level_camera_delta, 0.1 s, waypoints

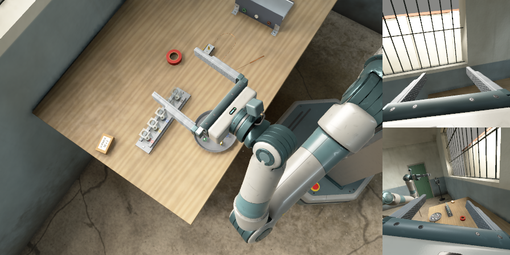R 232 780 910, -69 7 -72, -66 35 67, 128. L -62 687 336, -75 7 66, 66 -1 75, 128. Camera 2035, -5 95 30, 100 5 0

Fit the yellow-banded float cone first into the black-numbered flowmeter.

R500481499500500500500 L500481500500500500500
